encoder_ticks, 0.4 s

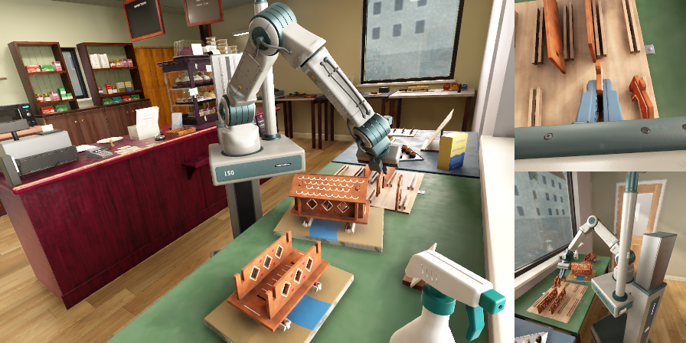R joints -11 50 32 105 30 41 58, 364 405 98, -48 50 -72, 74 68 -1, 5. Torso joints 493. Base. Camera 1108 -105 431, -93 14 -34, 18 98 -10
1920,2620,2416,3242,2388,2514,2707,5,493,0,0,2048

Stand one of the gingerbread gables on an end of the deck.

1988,2491,2441,3271,2413,2581,2770,6,494,0,0,2048
